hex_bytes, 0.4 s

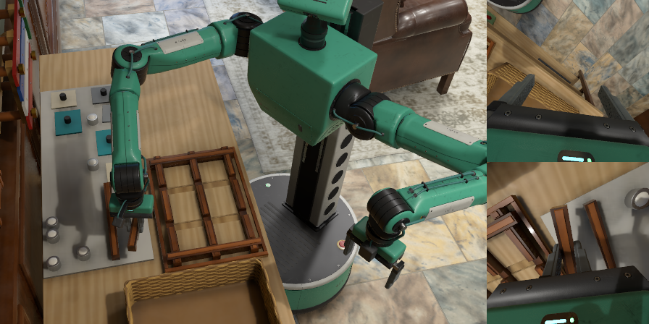R -236 1326 957, 0 100 0, -100 0 2, 21. L 341 1135 729, 0 100 0, 70 0 -72, 110. Base. Camera 2195, 4 74 67, 100 -5 0

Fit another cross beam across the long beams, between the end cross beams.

7346957EE7F7814BC4FF5800800800800800800000800800800
